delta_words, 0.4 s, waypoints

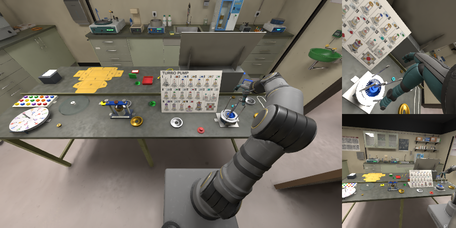R 405 457 515, 0 100 6, -1 -6 100, 81, tips 13 -24 95, 18 103 95, 4 102 98. Base. Head 0 50. Camera 688, 0 77 64, 100 0 0

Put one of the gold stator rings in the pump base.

R left 149 down 37 near 4 tipnear 1 ccw 5t500504503i500494505m500494504 B500500500
